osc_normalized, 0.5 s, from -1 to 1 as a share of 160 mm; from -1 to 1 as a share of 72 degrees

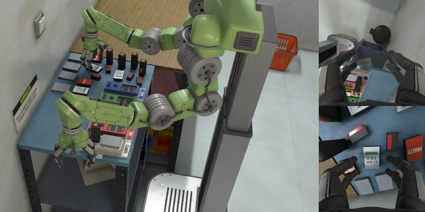R 579 -308 48, 0 0 -100, 31 95 0, 67, tips 18 -42 146, 18 42 146, -18 42 147, -18 -42 147. L 442 406 164, 0 0 -100, 96 27 0, 76, tips 18 46 146, 18 -46 147, -18 -46 147, -18 46 147. Base. Camera 127 1242 1226, 5 -74 -67, -99 -14 9

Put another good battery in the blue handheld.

[-0.006, -0.002, -0.082, 0.000, 0.000, 0.000, 0.20, 0.000, 0.039, 0.000, 0.000, -0.044, 0.000, 0.000, -0.044, 0.000, 0.000, 0.042, 0.000, 0.000, 0.000, 0.000, 0.000, 0.000, 0.000, -0.22, 0.000, 0.000, 0.000, 0.000, 0.000, 0.000, 0.000, 0.000, 0.000, 0.000, 0.000, 0.000, 0.000, 0.000, 0.000]
